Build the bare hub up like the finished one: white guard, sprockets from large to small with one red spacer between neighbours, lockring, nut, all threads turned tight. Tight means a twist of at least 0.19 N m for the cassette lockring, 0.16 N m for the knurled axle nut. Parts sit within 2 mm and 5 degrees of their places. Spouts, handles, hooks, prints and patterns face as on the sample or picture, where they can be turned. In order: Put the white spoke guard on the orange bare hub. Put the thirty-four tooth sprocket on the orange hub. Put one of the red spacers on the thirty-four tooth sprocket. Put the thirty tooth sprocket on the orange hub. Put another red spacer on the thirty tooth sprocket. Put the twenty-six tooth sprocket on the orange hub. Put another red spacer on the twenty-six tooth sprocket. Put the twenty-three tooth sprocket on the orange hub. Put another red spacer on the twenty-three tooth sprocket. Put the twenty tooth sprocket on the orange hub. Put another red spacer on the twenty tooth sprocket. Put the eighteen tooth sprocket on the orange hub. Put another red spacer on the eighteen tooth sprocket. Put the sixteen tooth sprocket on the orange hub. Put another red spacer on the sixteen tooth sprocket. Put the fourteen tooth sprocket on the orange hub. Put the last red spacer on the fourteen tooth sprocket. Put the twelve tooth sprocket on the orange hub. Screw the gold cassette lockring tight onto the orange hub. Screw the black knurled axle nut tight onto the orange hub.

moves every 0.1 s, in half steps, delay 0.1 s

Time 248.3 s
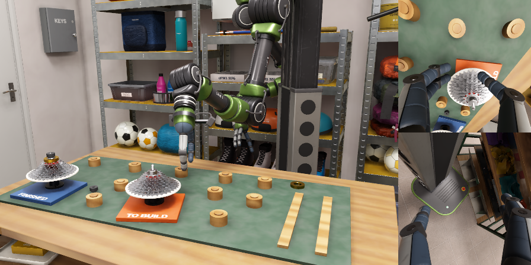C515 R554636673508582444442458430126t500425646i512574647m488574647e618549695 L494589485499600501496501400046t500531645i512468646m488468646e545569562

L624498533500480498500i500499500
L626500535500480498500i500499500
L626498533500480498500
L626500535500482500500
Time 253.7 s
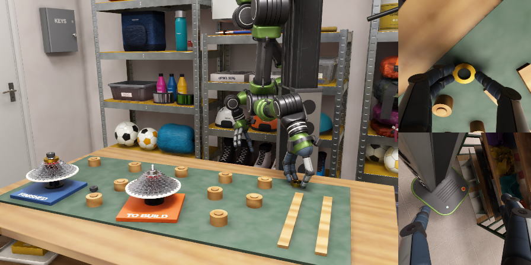C515 R554636673508582444442458430126t500425646i512574647m488574647e618549695 L574614507500600501538501407036t500527645i512474646m488474647e561570608

hold
L498468500
L494434499
L479402494500496500500
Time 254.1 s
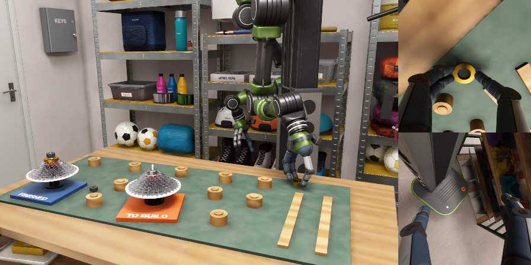C515 R554636673508582444442458430126t500425646i512574647m488574647e618549695 L574609507500600501538501407036t500527645i512474646m488474647e561570607

L459392490500494500500
L434400482498492500500
L413416478498490500500t500495499i500505499m500504499
L397434473500488502500
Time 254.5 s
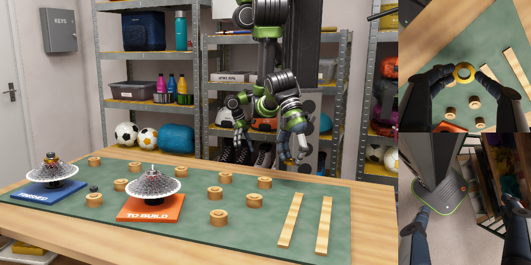C515 R554636673508582444442458430126t500425646i512574647m488574647e618549695 L564592504500600500542500409036t500527645i512474646m488474647e564572598

L387448471500486502500t500494499i500506499
L381462470500484502500m500504499
L376472469498484502500t500495499i500505499m500503499
L374480469498484502500t500496499i500504499
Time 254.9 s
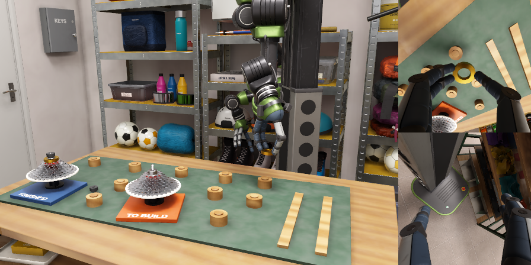C515 R554636673508582444442458430126t500425646i512574647m488574647e618549695 L544584499500600499550499413035t500527645i512474647m488474646e563573583

L374486469500484502500i500505499
L374490469500484502500i500504499
L374494469499484504500
L374496469499484504500
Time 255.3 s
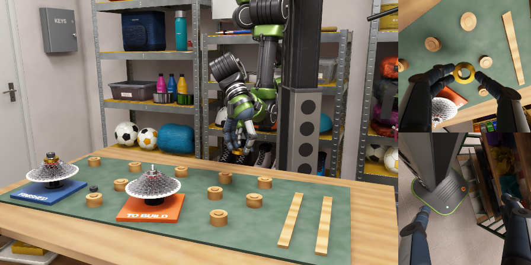C515 R554636673508582444442458430126t500425646i512574647m488574647e618549695 L521582493499600498558499419036t500527645i512474647m488474646e553572569

L374498469499484504500
L376498469497484504500
L376498469497486504500
L376498469500486502500t500495499i500505499
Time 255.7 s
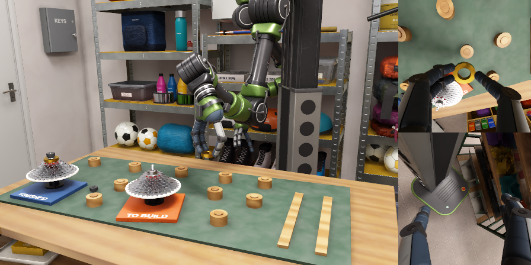C515 R554636673508582444442458430126t500425646i512574647m488574647e618549695 L499582487498600497566499425036t500527645i512474647m488474646e540567558

L374498469500484502500
L376498469500484502500t500494499i500506499m500504500
L379498470500484502500
L395502475502488500500m500504499
